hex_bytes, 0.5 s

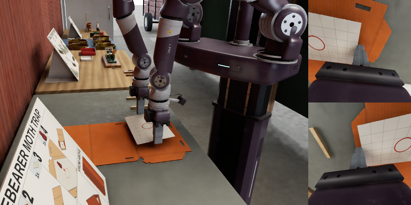R -41 459 1016, -1 100 2, 29 2 -96, 0. L 30 461 790, 1 100 0, 29 -1 -96, 0. Base. Camera 498, 1 38 93, 100 -4 0

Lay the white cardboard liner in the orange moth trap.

8EC93485380F800877FF18839408568097F5871FF1800800800
